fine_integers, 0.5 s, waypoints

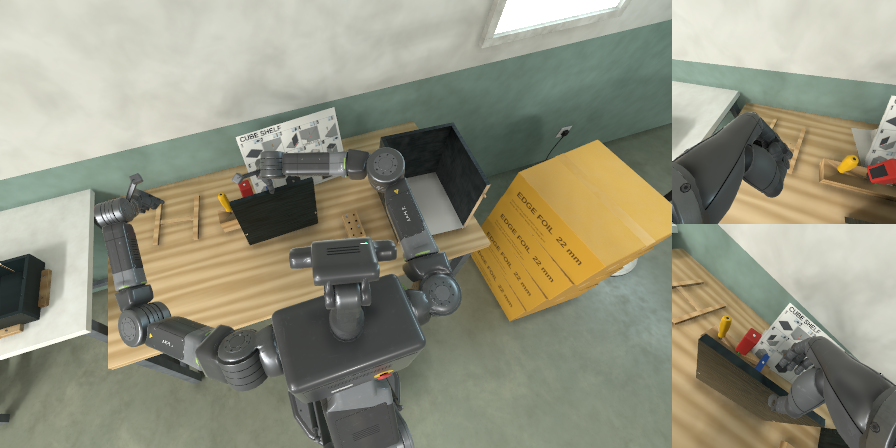R 573 75 1100, 0 0 -100, 99 11 0, 47, tips 15 16 125, 21 78 126, 4 78 125, -12 79 122, -28 80 109. L 620 427 1086, 20 -51 -84, -85 -51 11, 0, tips 21 -44 80, 18 -47 124, 6 -43 74, -10 -40 66, -22 -39 60. Base. Camera -182 71 2033, 49 -15 -86, -31 -95 -2
57262,7489,109995,-20947,-23379,-43,4699,1475,1580,12473,2098,7761,12554,397,7797,12518,-1204,7856,12191,-2780,8005,10902,62034,42693,108623,23717,-12924,6166,0,2122,-4437,8007,1762,-4742,12444,592,-4327,7441,-990,-4044,6583,-2184,-3885,5969,0,0,0

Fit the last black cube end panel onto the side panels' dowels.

57262,7474,102439,-20997,-23434,48,4087,1538,1896,12433,2095,7529,12555,398,7505,12517,-1298,7570,12191,-2779,7812,10902,62020,42707,108628,23723,-12930,6167,0,2131,-4409,8012,1722,-4742,12437,590,-4327,7433,-989,-4051,6580,-2194,-3853,6005,-5,-15,2
